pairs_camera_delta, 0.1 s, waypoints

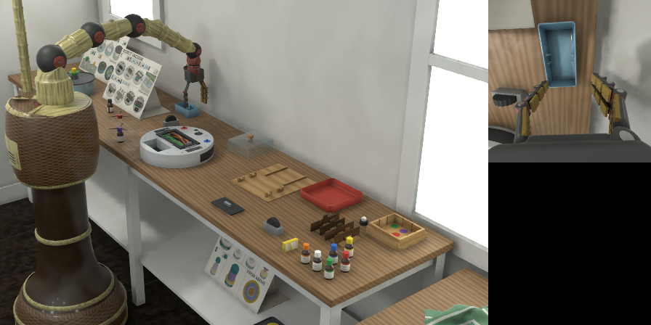R -254 -314 3821, 1 91 42, 80 -26 54, 94. Base. Camera 1400, 0 -91 -42

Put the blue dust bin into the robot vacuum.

position x=-11 y=-16 z=+0 rotation rx=-0.2 ry=-0.3 rz=-0.3 | base forward=+0 left=+1 turn_left=+0.0
